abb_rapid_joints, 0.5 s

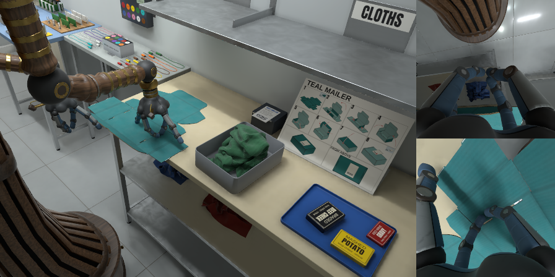R joints -24 -1 12 81 -9 -80 -80, 509 -196 880, 2 -16 -99, -7 98 -16, 195, tips 0 -132 168, 10 -1 177, -3 142 159, -15 1 177. L joints -17 -29 -7 102 -1 -68 -33, 267 115 867, 5 -7 -100, -56 82 -9, 130, tips 0 15 179, 15 0 179, -3 -135 165, -15 0 179. Torso joints 744. Base. Camera -184 -1101 1733, 59 53 -61, 69 -72 4
T_ROB_R: MoveAbsJ [-23.7,-1.1,11.5,80.6,-9.1,-80.3,-80.5], vmax, fine, tool0;
T_ROB_R: g_MoveTo 195.4;
T_ROB_R: Set_thumb [0.0,-131.9,168.3];
T_ROB_R: Set_index [10.0,-0.8,177.1];
T_ROB_R: Set_middle [-2.7,141.8,159.3];
T_ROB_R: Set_ring [-14.5,0.6,177.2];
T_ROB_L: MoveAbsJ [-16.7,-29.2,-6.6,101.6,-0.7,-68.3,-33.2], vmax, fine, tool0;
T_ROB_L: g_MoveTo 130.2;
T_ROB_L: Set_thumb [0.0,15.0,178.5];
T_ROB_L: Set_index [14.9,0.0,179.1];
T_ROB_L: Set_middle [-2.7,-134.8,164.8];
T_ROB_L: Set_ring [-15.0,0.0,179.1];
Set_torso [744.3];
Set_base [0.0,0.0,0.0];

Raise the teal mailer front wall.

T_ROB_R: MoveAbsJ [-24.5,-0.7,10.7,78.5,-12.0,-79.9,-79.8], vmax, fine, tool0;
T_ROB_R: Set_thumb [0.0,-131.1,168.1];
T_ROB_R: Set_index [19.0,11.2,181.1];
T_ROB_R: Set_middle [7.3,136.8,162.3];
T_ROB_R: Set_ring [-23.2,6.9,180.6];
T_ROB_L: MoveAbsJ [-16.2,-23.0,-5.4,102.5,-0.3,-77.3,-33.8], vmax, fine, tool0;
T_ROB_L: g_MoveTo 134.7;
T_ROB_L: Set_thumb [0.0,15.1,178.6];
T_ROB_L: Set_index [14.7,0.0,178.5];
T_ROB_L: Set_middle [5.9,-139.0,160.7];
T_ROB_L: Set_ring [-14.7,0.0,178.5];
Set_base [0.2,-0.2,0.0];
